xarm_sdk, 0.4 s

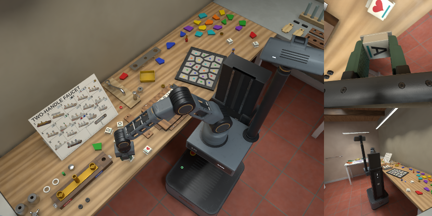R 458 -296 97, 1 0 -100, -71 70 -1, 33. Base. Camera 832 238 1419, -45 -35 -82, -60 80 -1
arm.set_servo_cartesian([458.1, -296.1, 96.5, -179.2, 0.4, -134.4])
arm.set_gripper_position(298)
base.move(0.0, 0.0, 0.0)

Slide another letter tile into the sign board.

arm.set_servo_cartesian([333.8, -289.1, 95.9, -179.4, 0.2, -108.8])
arm.set_gripper_position(199)
